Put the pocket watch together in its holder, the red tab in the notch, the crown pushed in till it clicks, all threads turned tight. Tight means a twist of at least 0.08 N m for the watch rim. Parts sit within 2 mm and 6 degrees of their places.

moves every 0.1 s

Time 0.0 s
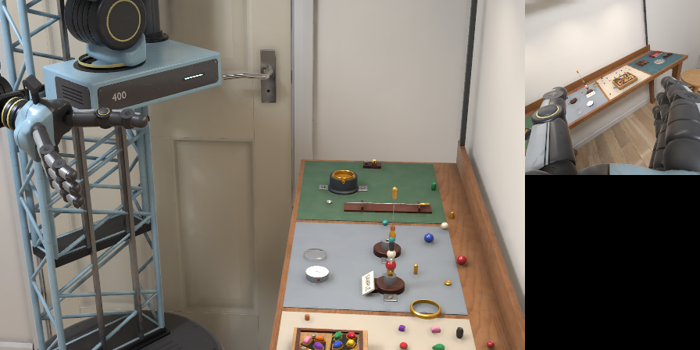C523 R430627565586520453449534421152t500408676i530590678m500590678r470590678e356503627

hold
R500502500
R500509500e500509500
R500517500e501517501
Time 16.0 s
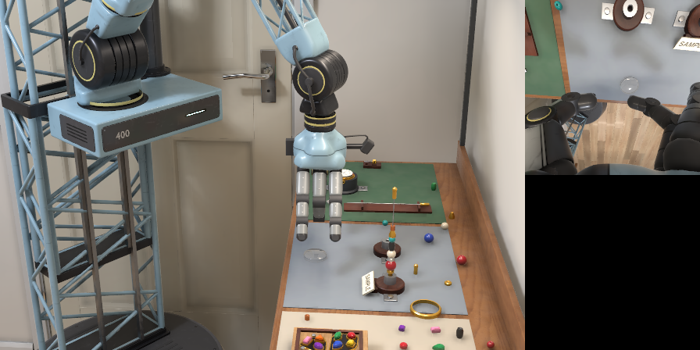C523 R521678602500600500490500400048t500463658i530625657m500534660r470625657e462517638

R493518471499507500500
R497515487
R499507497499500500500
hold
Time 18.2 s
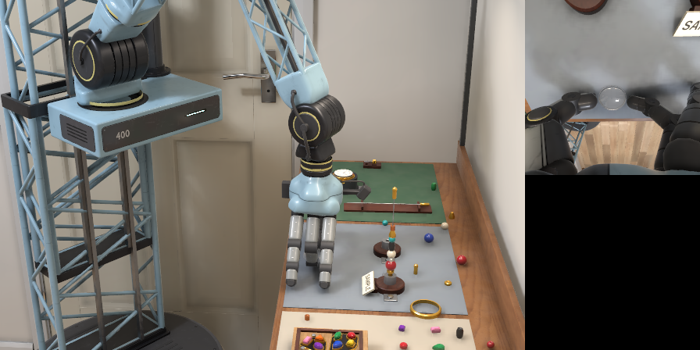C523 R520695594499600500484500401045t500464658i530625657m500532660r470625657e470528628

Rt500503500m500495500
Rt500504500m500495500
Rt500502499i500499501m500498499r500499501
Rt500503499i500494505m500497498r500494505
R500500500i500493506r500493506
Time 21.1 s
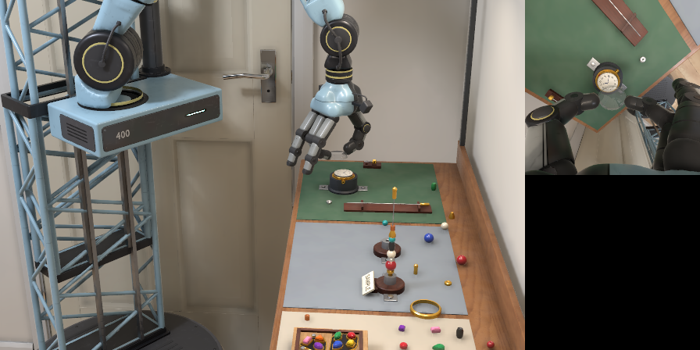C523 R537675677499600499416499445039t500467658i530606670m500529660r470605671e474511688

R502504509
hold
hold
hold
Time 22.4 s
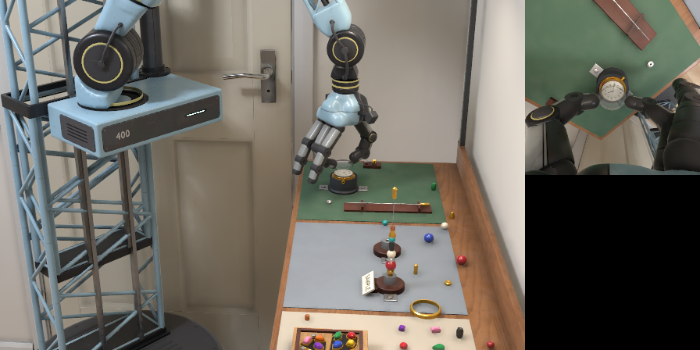C523 R541681675499600500415499447039t500467658i530606670m500529660r470605671e481515686

R501511499
R500508500
R500506500
R499504500
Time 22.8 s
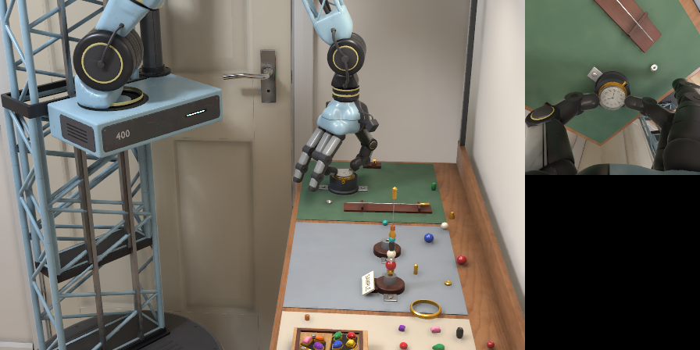C523 R541685675499600500416499447039t500467658i530606670m500529660r470605671e483517685

R500503500
hold
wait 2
Rm500497499
Rt500501500m500499500
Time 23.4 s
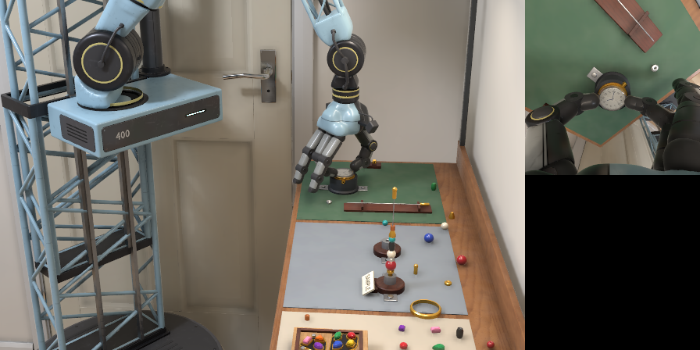C523 R541686675499600500415499447039t500467658i530606670m500529660r470605671e484517685

Rt500499500m500501500
hold
Rt500498500m500501500
Rm500502500
Rt500496500m500504500
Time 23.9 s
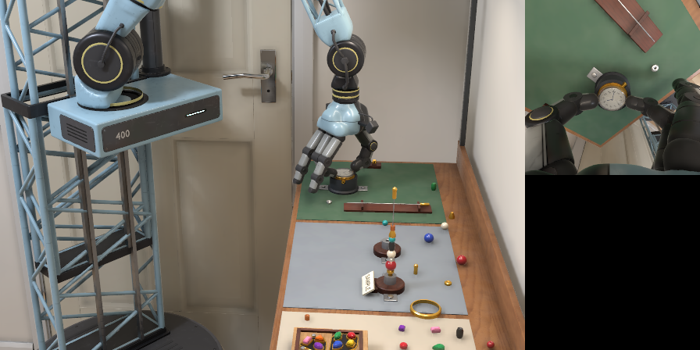C523 R541686675499600500416499447042t500466658i530606670m500531660r470605671e484517685

Rt500496501m500505501
Ri500507496m500504502r500507496
Ri500512492r500512492
R500498500i500513491r500513491
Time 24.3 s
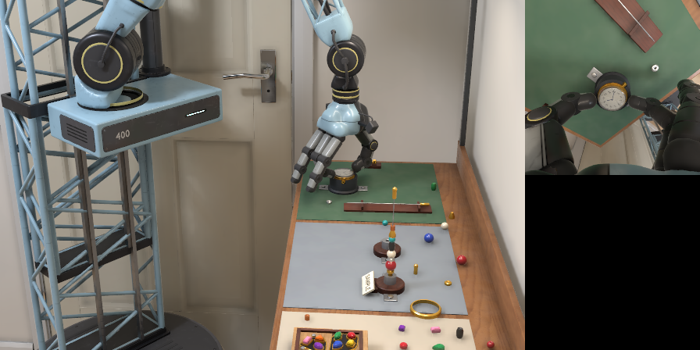C523 R541686675499600500416499447050t500462659i530614665m500536662r470614665e484517685

R499490500i500511492r500511491
R499479500i500508494r500508494
R499462497r500505496
R499449494i500502498
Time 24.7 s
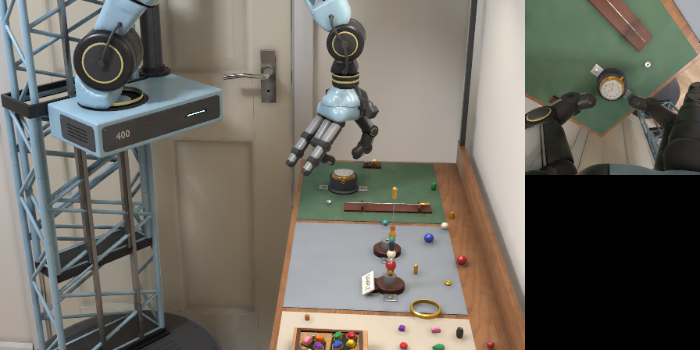C523 R541675674500600500416500447051t500462659i530624658m500536662r470624658e477513686

R497440489500501500500r500501499
R496438483
R494439475500501500500i500503497
R493442468500502501500
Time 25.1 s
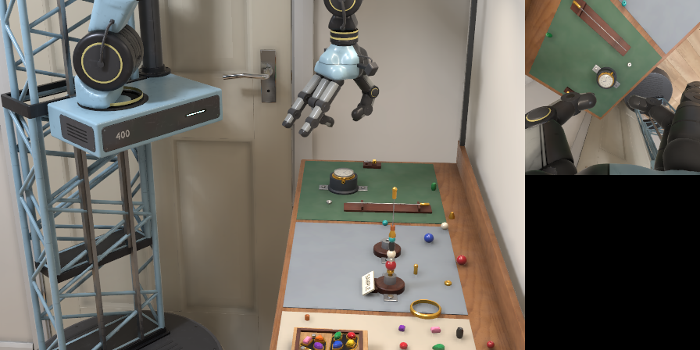C523 R539649666501600499415500448051t500462659i530622660m500536662r470625657e458503686

R492445462500503501500
R491450457501503501500
R491456451501503501500
R492461446500504501500
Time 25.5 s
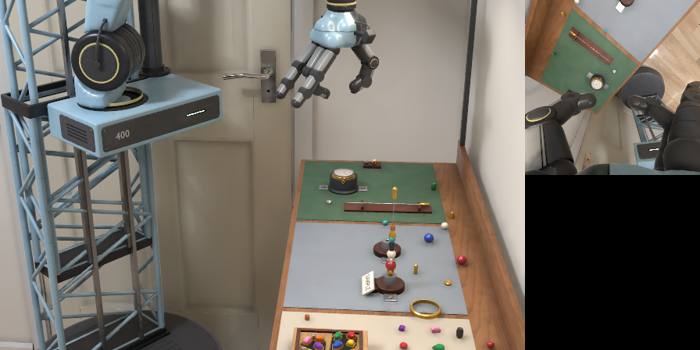C523 R535629648500600500412500452051t500462659i530622659m500536662r470625657e445498683

R495467442500504501500
R496472439500504501500
R499478436501505501500
R502484436501505500500
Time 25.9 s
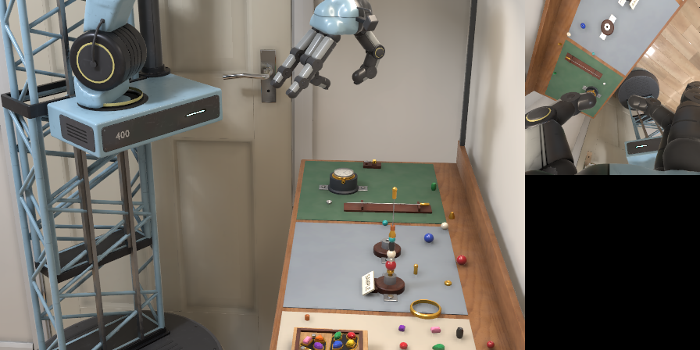C523 R534617622499600502409500458051t500462659i530622659m500536662r470625657e445499678

R506491434500505500500
R509497434500505501500
R513504435500506501500
R517510437500505500500
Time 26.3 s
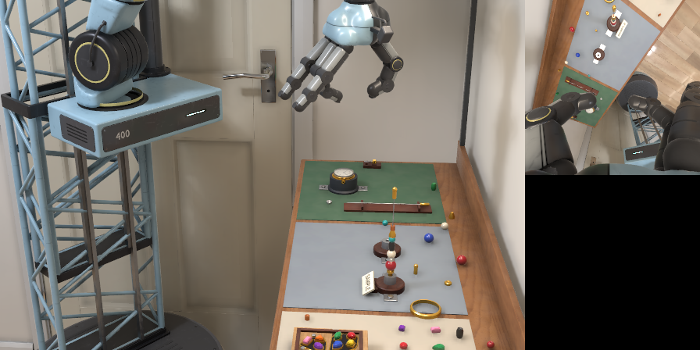C523 R538617595498600503406499465051t500462659i530622659m500536662r470625657e457505667

R520515439500505500500
R522521441500505500500
R525528445500505500500
R526533449499504499500
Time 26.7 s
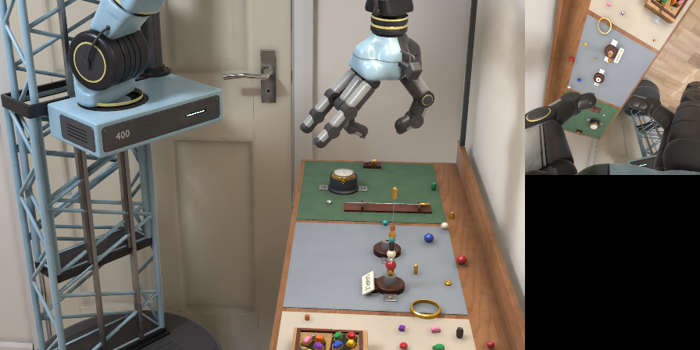C523 R547626571497600505404499472051t500462659i530622659m500536662r470625657e474518651

R526539453499504499500e531539462
R525544457499504499500
R524550462499503499500
R522554468499502499500
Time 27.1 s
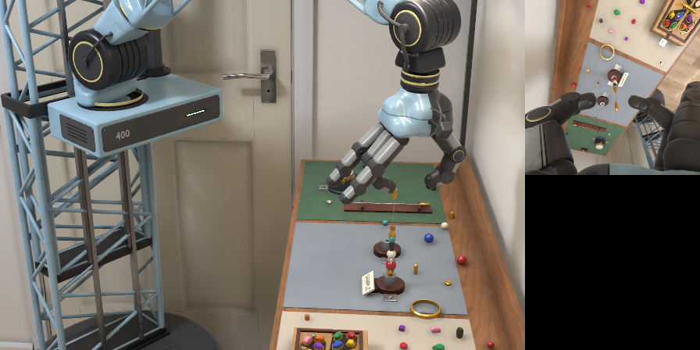C523 R557645553497600505403499476051t500462659i530622659m500536662r470625657e487536635

R519559474500502499500
R516562479500502499500
R512562485
R509559491
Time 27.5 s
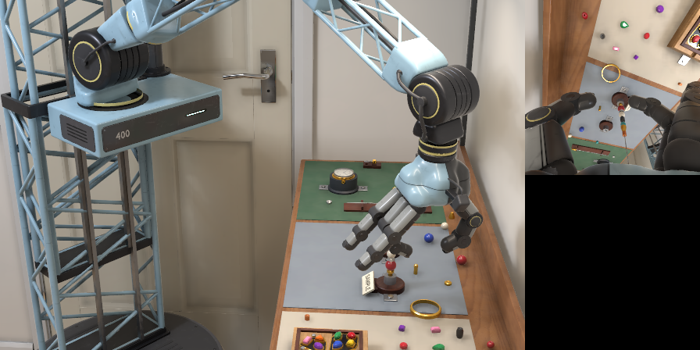C523 R563670544498600505402499478051t500462659i530622659m500536662r470625657e496556624

R505549496
R502537499
R500518501
R500506501
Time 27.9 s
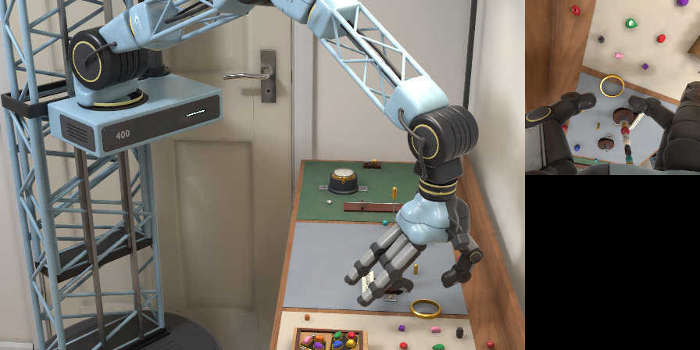C523 R564683543498600505402499478051t500462659i530622659m500536662r470625657e499564621

hold
hold
R500504500
R499509500
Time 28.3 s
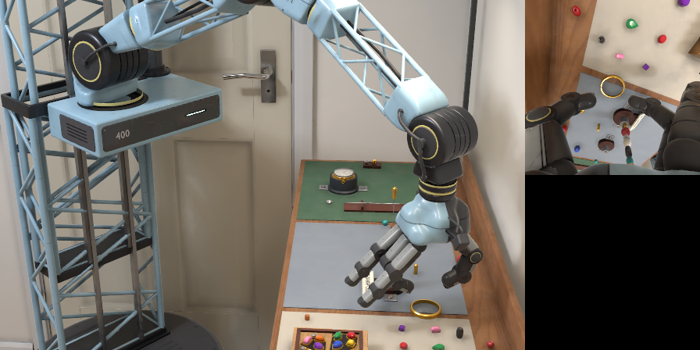C523 R564684543498600505402499478051t500462659i530622659m500536662r470625657e499564621

R499516500
R500520500
R500519500
R500515500
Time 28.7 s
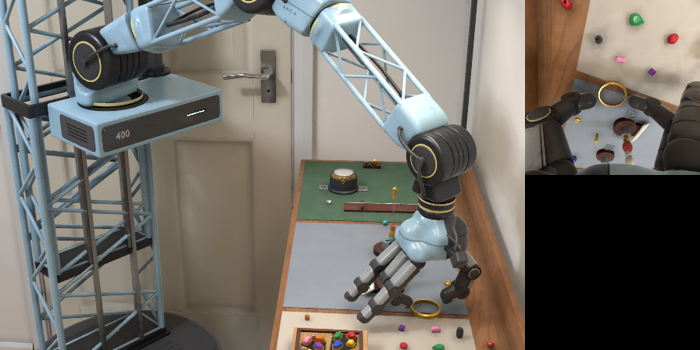C523 R564692543498600505402499478051t500462659i530622659m500536662r470625657e501568620

R499510500
R499507501
R500504501
hold
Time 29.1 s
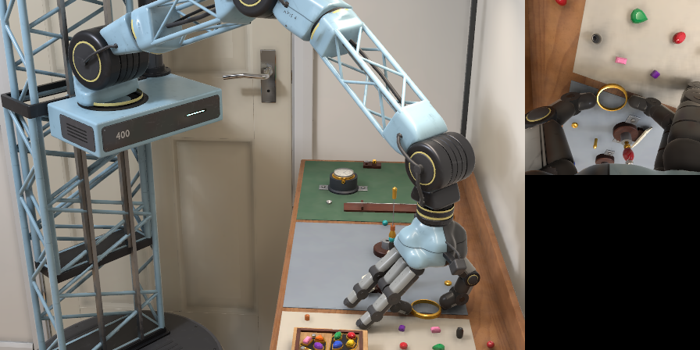C523 R564694544498600505402499478051t500462659i530622659m500536662r470625657e501570619

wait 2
Rt500504499i500503497m500496498
Rt500505499m500495498
Rm500495499
Rt500498501i500503497m500499500
Rt500499501i500502498m500497499r500499501
Rt500501500i500499501m500495498r500493506
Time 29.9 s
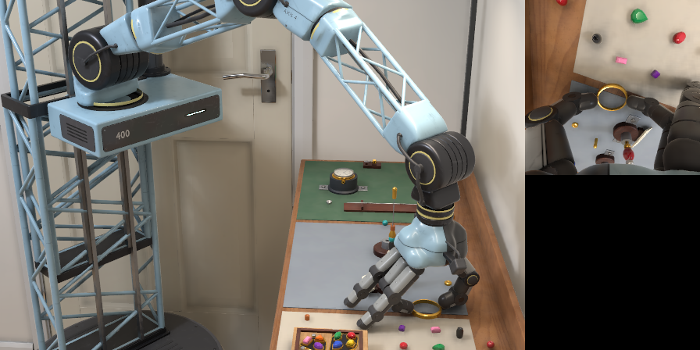C523 R564694543498600505402499478045t500464659i530621660m500532660r470625657e501570619

Ri500497503
Rt500503498i500495504m500495499r500492506
Ri500495504r500492506
Ri500496503r500492506
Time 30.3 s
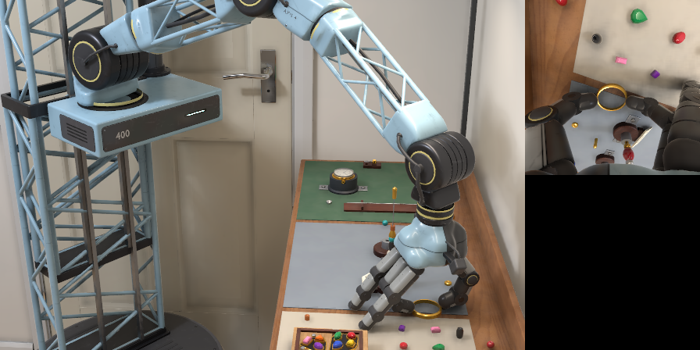C523 R564694543498600505402499478044t500464659i530617663m500531660r470615665e501570619

Ri500495504m500495498r500492505
R500495500i500494504m500494498r500492505
R500487500500500500500i500493505r500492505
R500473500i500494504r500492505
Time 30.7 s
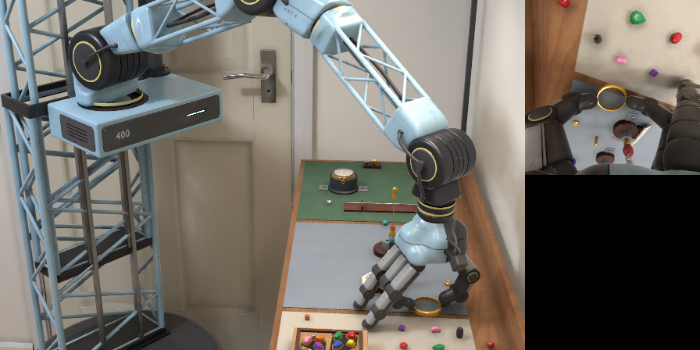C523 R564692543498600504402499478044t500464658i530611668m500531660r470606671e501568620

R500456500i500493504r500492504
R500443502
R499437505500498500500i500494503r500495502
R498435511500492500500i500494503r500496502
